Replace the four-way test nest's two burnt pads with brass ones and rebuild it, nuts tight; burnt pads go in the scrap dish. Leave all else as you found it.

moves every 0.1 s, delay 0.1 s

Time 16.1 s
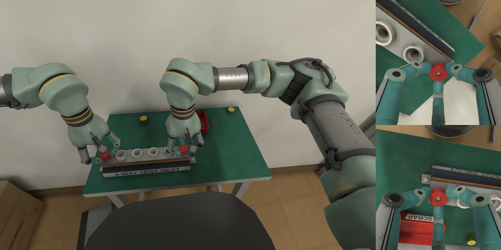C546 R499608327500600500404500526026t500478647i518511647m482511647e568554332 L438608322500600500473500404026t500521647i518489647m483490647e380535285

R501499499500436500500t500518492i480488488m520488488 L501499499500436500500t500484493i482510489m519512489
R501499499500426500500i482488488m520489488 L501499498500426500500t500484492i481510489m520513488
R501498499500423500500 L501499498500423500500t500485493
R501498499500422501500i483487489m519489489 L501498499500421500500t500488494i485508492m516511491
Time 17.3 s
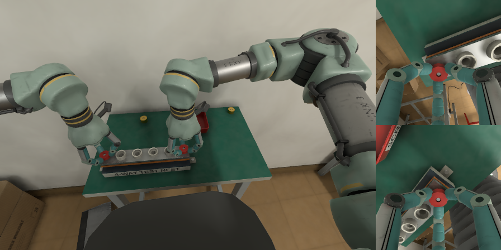C546 R499608327500600500544500410022t500481646i516511646m483510646e568537330 L438608321500600500590500543022t500520646i516490646m484490646e377547286

R501498499500421500500 L501498500500421500500t500485493i482510490m518514489
R500498499500421500500 L501498500500421500500
R500498499500421500500 L501499500500421500500
R501498499500421500500 L501499500500421500500
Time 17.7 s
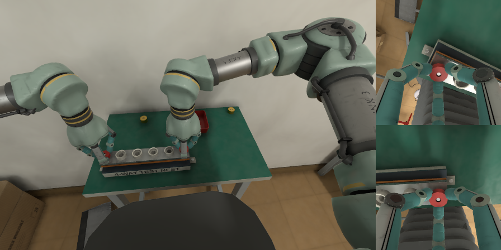C546 R499608327500600500593500462022t500481646i516511646m484510646e567534330 L438608321500600500539500592022t500520646i516490646m484490646e377550286

R501498499500421500500 L501499500500421501500
R501498499500421500500 L501499500500421501500
R501498499500421500500 L501499500500421501500
R501498499500421500500i483486490m519490490 L500498500500421500500
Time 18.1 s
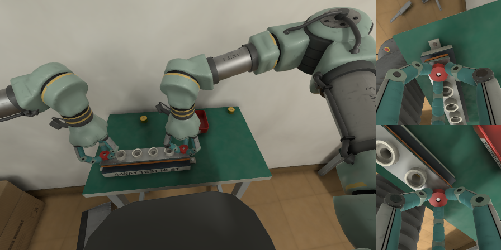C546 R499608327500600500585500552022t500481646i516511646m483510646e566529329 L438608321500600500449500586022t500520646i516490646m484490646e378557287

R501498499500421500500 L500498500501421500500
R501498499500421500500 L500498500500421500500
R500499499500421500500 L500499500500421501500i483511490m518515488
R500499499500421500500 L500499499500421500500
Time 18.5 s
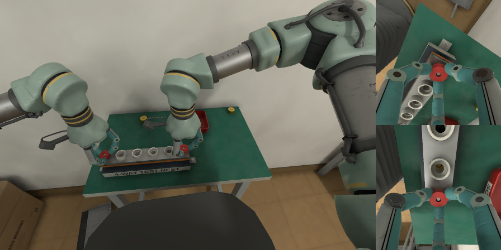C546 R499608327500600500530500596022t500481646i517510646m484511646e565527328 L438608321500600500405500531022t500520646i516490646m484490646e378561287

R500498499500421500500 L500498499500421500500
R500498499500425500500 L500499499500425500500
R500499499500444500500 L500499499500444500500
R501499499500466500500 L500499499500466500500t500488494i486509492m514514491
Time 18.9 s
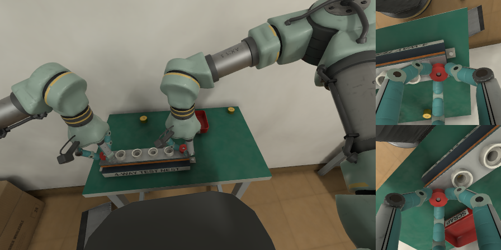C546 R499608327500600500442500582022t500481646i517510646m484511646e564524327 L438608322500600500418500443022t500520646i516490646m484490646e380568288

Lt500489495i488508493m512512492
Lt500490496i489507494m511512493
Lt500488495i487508493m514513492
Lt500486494i484510491m516514490
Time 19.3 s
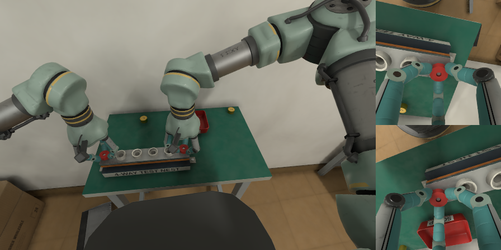C546 R499608327500600500427500568022t500481646i517510646m484511646e564524327 L438608322500600500431500428023t500520646i517490646m484491646e380569288

R500498499t500513494i486490492m513491493 Lt500489495i487508493m513511492
R500497499t500504498i495497498m505497498 L500497498t500496499i496503498m504504498
R500496499t500499500i501500500m499500500 L500496498t500501500i501500500m499500500
R500495499t500498500i502501500m498501500 L500495498t500502500i502499500m498499500
Rt500497500i503501500m498502500 L500495499t500503500i503499500m497499500
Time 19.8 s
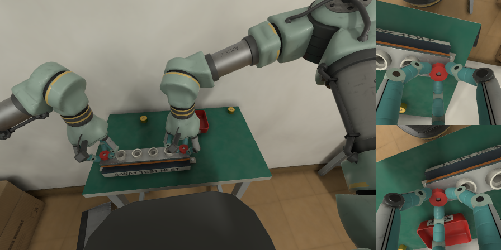C546 R499608327500600500427500568026t500479647i518511647m482511647e564524327 L438608321500600500431500428026t500521646i518489646m482489647e380569288

R501495499t500497500i503502500m497502500 Lt500504500i503498500m497499500
R501496499500504500500t500496500i504502500m496502500 L501496499500504500500t500503500
R501497499500523500500 L501497499500523501500m497499500
R501498499500546500500 L501498499500546501500t500501500i501499500m498499500
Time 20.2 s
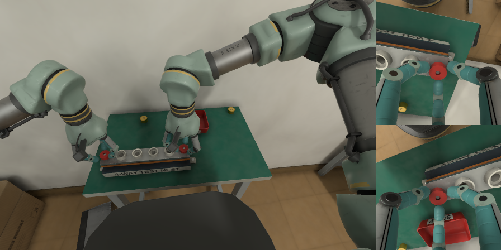C546 R499607327500600500428500569034t500475647i521513647m479513647e565523327 L438607321500600500430500429033t500525646i521487646m479488647e380569288

R501499499500564500500t500499500m499500500 L501498499500565500500i501500500m498499500
R501499499500574500500 L501499499500574500500i501500500
R501499499500577500500m499499500 L501498499500577500500i501500500
R501499499500578500500 L501498499500578500500
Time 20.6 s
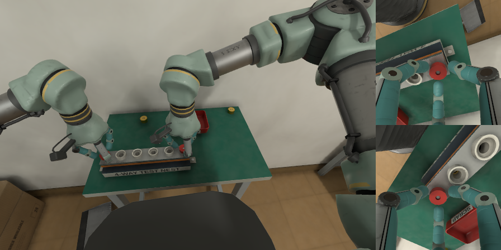C546 R499606327500600500493500600036t500474647i523513647m478514647e565525327 L438607321500600500400500495036t500526646i522487646m477487647e379562287

R501499499500579500500 L501498499500578500500
R501499499501579500500e502506502 L501499499500578500500
R501499499501579500500 L501499499500579500500
R501499499501579500500 L501499499500579500500
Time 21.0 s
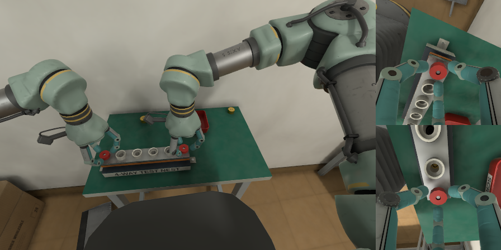C546 R499606327500600500569500573036t500474647i523513647m477513647e566527328 L438607321500600500428500570036t500526646i522487646m477487647e378556287

R501499499500579500500 L501498499500579500500
R501499499500579500500 L501498499500579500500
R501499499500579501500 L501498499500579500500
R501499499500579500500 L501498499500579500500
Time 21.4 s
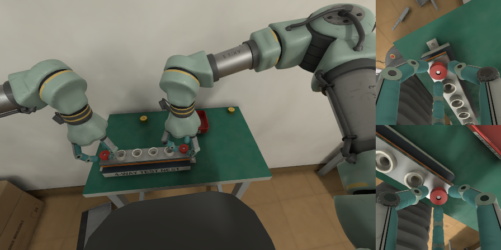C546 R499606327500600500600500509036t500474647i523513647m477513647e566529329 L438607321500600500493500600036t500526646i522487646m477487647e378552286

R501499499500579500500 L501498499501578500500
R501499499500579500500 L501498499501578500500
R501499499500579500500 L501499499500579500500
R501499499500579500500 L500499499500579500500
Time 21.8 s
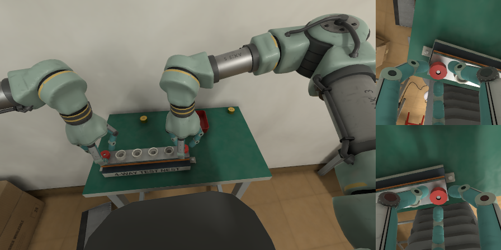C546 R499607327500600500574500432036t500474647i523513647m477513647e567533330 L438606321500600500568500573036t500526646i522487646m477487647e378547286

R501499499500579500500 L501499499500579500500
R501499499500579500500 L501499499500579500500
R501499499500579500500 L501498499500579500500
R501499499500579500500 L501498500500579500500
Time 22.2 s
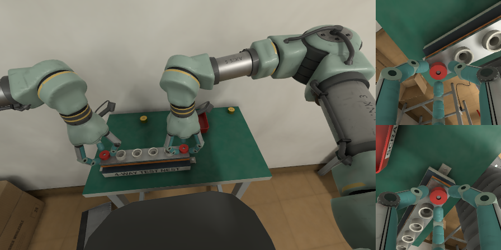C546 R499607327500600500500500400036t500474647i523513647m477513647e568537330 L438607321500600500600500499036t500526646i522487646m477487647e378542285

R500499499500579500500 L501498499500579500500
R500499499500579500500 L500499500500579500500
R501499499500579500500 L500499499500579500500
R501499499500579500500 L500499499500578500500
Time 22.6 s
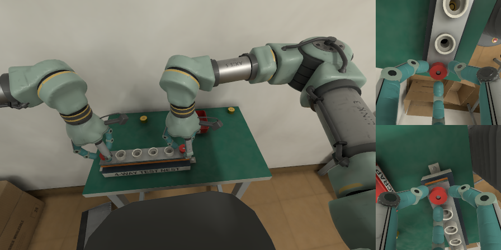C546 R499607327500600500426500433036t500474647i523513647m477513647e569542331 L438606321500600500566500425036t500526646i522487646m477487647e379538285

R501499499500578500500 L501499499500578500500
R501499499500575500500 L501498499500575500500
R501498499500556500500 L501498499500556500500
L501498499500534500500
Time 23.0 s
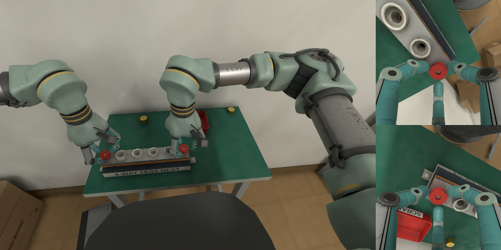C546 R499607327500600500400500507036t500474647i523513647m477513647e569548332 L438607321500600500492500400036t500526646i522487646m477487647e379535285

hold
L501499499
hold
hold
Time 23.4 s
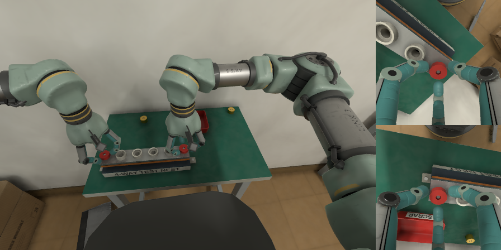C546 R499606327500600500404500527036t500474647i523513647m477513647e569550332 L438606322500600500472500404036t500526646i522487646m477487647e380534285

R501502499t500504500i497498500m504498500 L501501499t500496500i497502500m504502500
R501504499t500505500i496497500 L501503499i496502500m505503500
Rt500505500m504498500 L501504499t500495500
Rt500505500i496497500m505498500 Lt500495500i496502500m505503500
Rt500501500i496498500m504498500 Lt500501500i496502500m505503500
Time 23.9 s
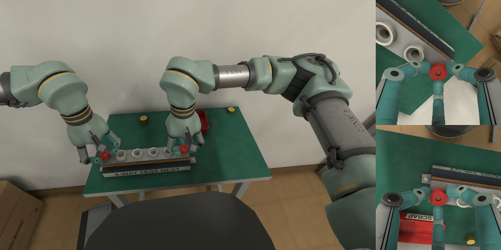C546 R499608327500600500404500526029t500478647i520511647m480511647e569551332 L438607321500600500472500404028t500522646i519489646m481489647e380534285

R500500499500497500500i496498500m501500500 L501500499501496500500t500499500i500501500m501501500
R500500499500477500500t500505498i496498498m505497498 L501500499500477500500t500493497i493504496m508505495
R500500499500455500500t500511495i488493493m513493493 L500500499500454500500t500486494i486508492m516509491
R501500499500436500500t500517492i482489489m520489489 L500499499500436500500t500483492i480510489m521512487
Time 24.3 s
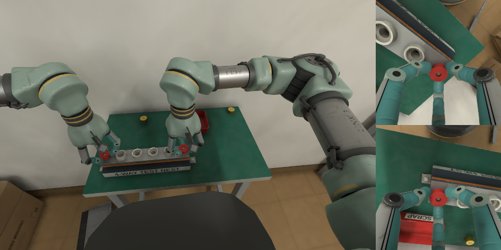C546 R499608327500600500402500522026t500479647i517510647m481510647e569551332 L438608322500600500477500403025t500521647i518490646m483490647e380535285

R501499499500427500500t500513495i487492493m515493492 L501498499500426500500m520512488
R501499499500423500500t500512495m515494493 L501498499500423500500
R500499499500421500500i488491493 L501498499500421500500m519513488
R500499499500421500500 L501498499500421500500i481508490
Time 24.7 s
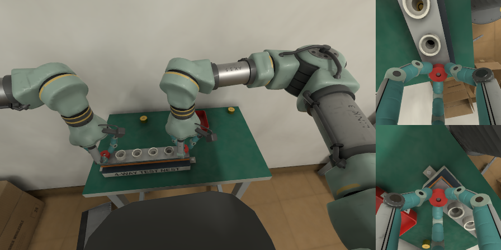C546 R499608327500600500411500454023t500481646i516510646m482509646e569546332 L438608321500600500545500411023t500519646i518491646m484490646e379538285

R501499499500421500500 L501498499500421500500
R501499499500421500500t500513494i485490492m517493492 L500498499500421500500
R501499499500421500500t500511495i487491493m515494493 L500498499500421500500
R501499499500421500500 L500498499500421500500
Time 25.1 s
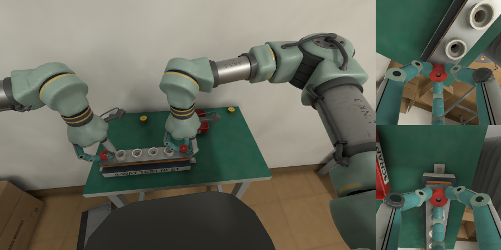C546 R499608327500600500474500403023t500481646i517510646m483509646e568540331 L438608321500600500596500473023t500519646i517491646m484490646e378542285

R501499499500421500500 L501498499500421501500
R501499499500421500500t500512495i486490492m516493492 L501498499500421501500
R501499499500421500500t500511495i487491493m515494493 L501498499500421501500
R501499499500421500500t500512495i486490492m516493492 L501498499500421500500i480507490m519514488
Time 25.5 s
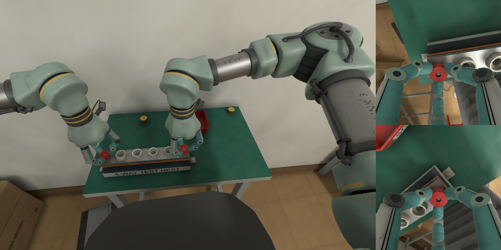C546 R499608327500600500562500421023t500481646i517510646m483509646e567534330 L438608321500600500579500561023t500519646i517491646m484490646e378547286

R501499499500421500500t500513494i484489491m518492491 L501498499500421500500
R501499499500421500500t500511495i487491493m515494493 L501498499500421500500
R501499499500421500500 L501498499500421500500
R501499499500421500500 L501498499500421500500
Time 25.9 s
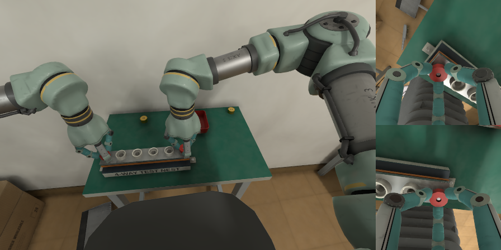C546 R499608327500600500600500493023t500481646i517510646m483510646e566530329 L438608321500600500509500600023t500519646i517491646m483491646e378553286

R501499499500421500500 L501498499500421500500
R501499500500421500500 L501498499500421501500
R501499500500421500500i487490493 L501498499500421501500
R501499500500421500500 L501498499500421500500
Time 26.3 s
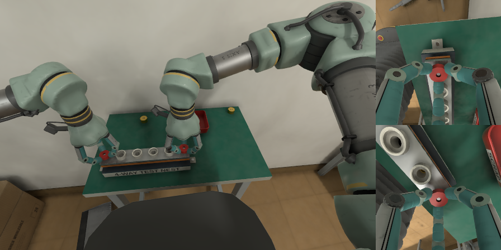C546 R499608327500600500573499568023t500481646i517510646m483510646e566527328 L438608321500600500432500574023t500519646i517490645m483491646e378558287

R501499500500421500500t500513495i485489492m517493492 L501498500500421500500
R500499500500421500500t500514494i483488490m519492490 L501498500500421500500
R500499500500421500500t500516493i481487489m520491489 L501498500500421500500
R500499499500421500500 L501498500500421500500
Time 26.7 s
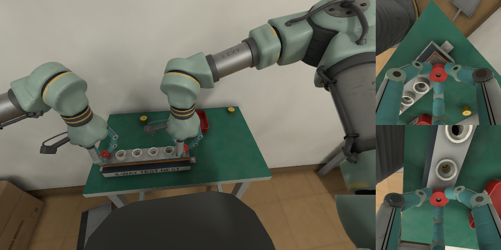C546 R499608327500600500499500600023t500481646i517509646m483510646e565525328 L438608322500600500400500500023t500519646i517490646m483491646e379564287

R500499499500425500500 L501498500500425500500
R500499499500444500500 L501499500500444500500
R500499499500466500500
hold
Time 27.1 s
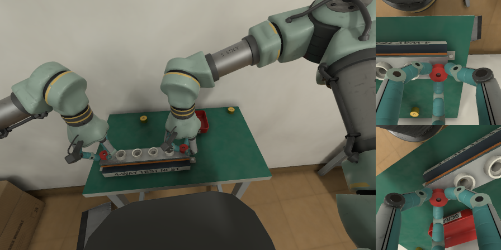C546 R499608327500600500433500574022t500481646i517509646m483509646e564523327 L438608322500600500425500433023t500519646i517490646m483491646e380569288

hold
hold
hold
R500498499t500512495i486490492m516493492 L500497500t500489495i485506493m515510491
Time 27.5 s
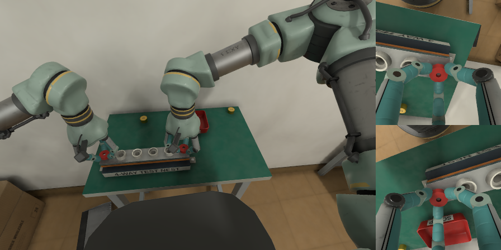C546 R499608327500600500427500568022t500481646i517509646m483509646e564523327 L438608322500600500431500428023t500519646i517490646m483491646e380569288

R500497499t500504499i495497498m506498498 L500496500t500496499i495502498m505504498
R500496499t500499500i501500500m499500500 Lt500501500i501500500m499500500
R500496499t500498500i502501500m498501500 L500495499t500502500i502499500m498499500
R500496499t500497500i503501500m498502500 Lt500503500i502498500m497498500
R501496499500504500500t500497499i503502499m497502499 L500495499500504500500t500503499i502498499m497498499
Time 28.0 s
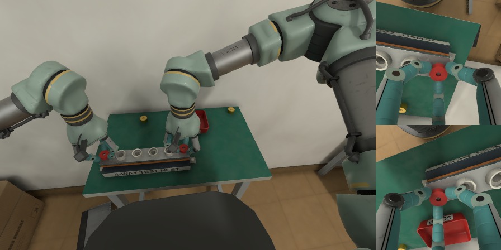C546 R499607327500600500427500568027t500478647i519510646m481510647e564523327 L438607322500600500431500428027t500522647i519490646m482490647e380568288

R501497499500523500500t500496499i503502500m497503500 L501497499500523500500m497498500
R501498499500546500500i503502500m497502500 L501498499500545500500i501499500m497498500
R501499499500564500500t500498500 L501499499500564500500t500501500i502499500
R501499499500574500500e501505502 L501499499500573500500t500501501i502499501
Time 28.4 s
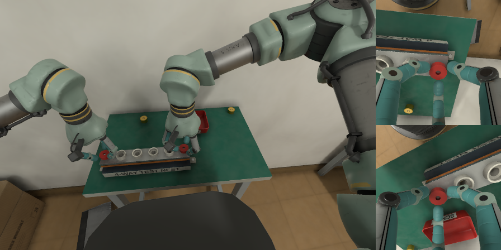C546 R499606327500600500440500580034t500474646i522512646m478513646e565523327 L438606322500600500419500441033t500525646i521488645m478488646e380566288

R501499499500577500500 L501499499500577500500t500501501
R501498499500579500500 L501498499500578500500
R501499499500579500500 L501498499500579500500t500501500
R501499499500579500500 L501498499500579500500
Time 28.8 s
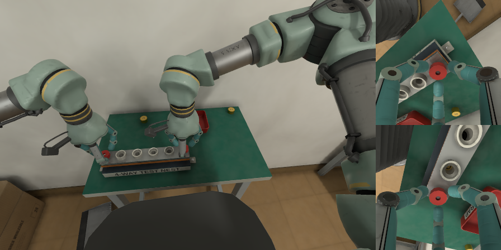C546 R499606327500600500524500597036t500474646i523513646m477513646e565525327 L438607322500600500403500525036t500526647i523487646m477487647e378559287

R501499499500579500500 L501498499500579500500
R501499499501579500500 L501499499500579500500
R501499499501579500500 L501499499500578500500
R501499499501579500500 L501499499501578500500
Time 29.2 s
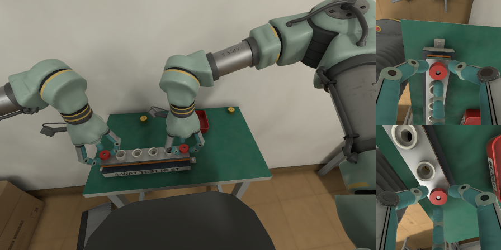C546 R499607327500600500582500557036t500474646i523513646m477513646e566527328 L438606322500600500445500583036t500527647i523487646m477487647e378554287

R501499499500579501500 L501498499501578500500
R501499499500579501500 L501498498500579500500
R501499499500579500500 L501498499500579500500
R501499499500579500500 L501498499500579500500
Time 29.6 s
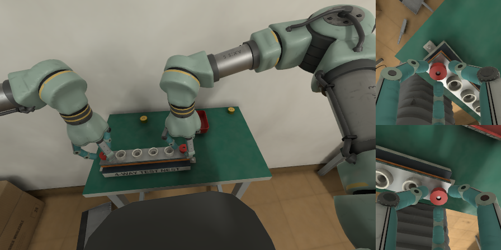C546 R499606327500600500597500477036t500474646i523513646m477513646e567530329 L438607322500600500523500597037t500527647i523487646m477487647e378549286

R501499499500579500500 L501499499500579500500
R501499499500579500500 L501499499500579500500
R501499499500579500500 L501499499500579500500
R501498499500579500500e501510502 L501498499500579500500
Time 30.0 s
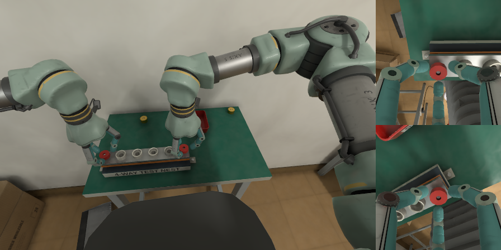C546 R499607327500600500549500413036t500474646i523513646m477513646e568534330 L438607322500600500588500548037t500527647i523487646m477487647e378544286

R501499499500579500500 L500498499500579500500
R501499499500579500500 L500498499500579500500
R500499499500578500500 L500499499500579500500
R501499499500578500500 L501499499500579500500
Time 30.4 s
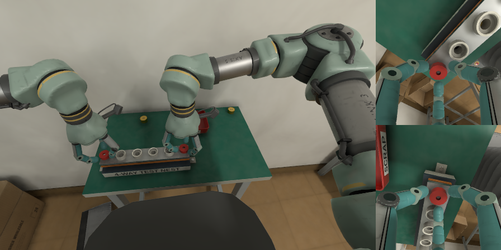C546 R499606327500600500469500405036t500474646i523513646m477513646e568537330 L438606321500600500595500468037t500527647i523487646m477487647e378540285

R501499499500579500500 L501499499500579500500
R501499499500579500500 L501498499500579500500
R501499499500579500500 L501498499500579500500
R500499499500575500500 L501498499500575500500
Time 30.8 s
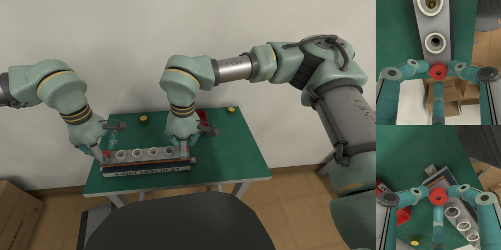C546 R499606327500600500409500458036t500474646i523513646m477513646e569542331 L438606321500600500540500409037t500527647i523487646m477487647e379536285

R501499499500556500500 L501499499500555500500
R501499499 L501499499500533500500
R501498499500515500500
hold
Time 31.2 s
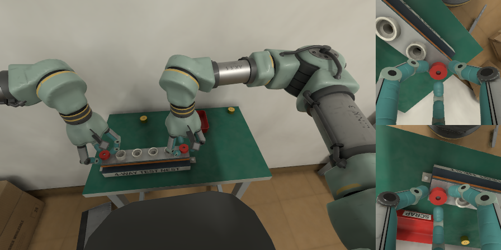C546 R499606327500600500403500523036t500474646i523513646m477513646e569547332 L438606321500600500476500403037t500527647i523487646m477487647e380534285

hold
hold
R500501499t500503500i497499500m503498500 L501500499t500496500i497502500m504502500
R501503499t500504500i496498500m504498500 L501502499t500495500i496502500
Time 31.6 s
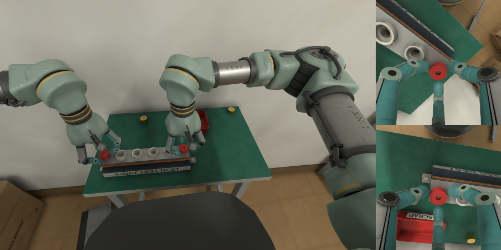C546 R499606327500600500404500527036t500474646i523513646m477513646e569547332 L438606321500600500472500404036t500527647i523487646m477487647e380534285

Rt500504500m504498500 L501503499t500495500m504502500
R501502499t500504500i496498500m504498500 Lt500495500i496502500m504502500
Rt500504500i496498500m504498500 Lt500495500i496502500m504502500
R501500499501496500500t500504500m504498500 L501500499500496500500t500501500i496502500m501500500
